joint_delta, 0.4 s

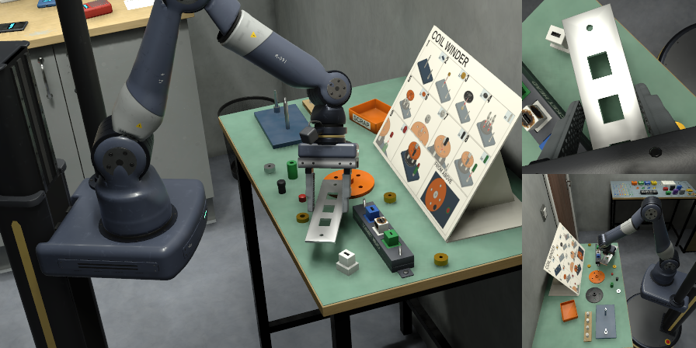R joints -13 33 97 -32 61 -58, 462 -14 71, -1 -47 -88, -100 2 0, 55. Torso joints 494. Base. Camera 694 -1389 968, -22 84 -50, 98 19 -10

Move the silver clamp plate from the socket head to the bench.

R498549518485452558490 B500500500
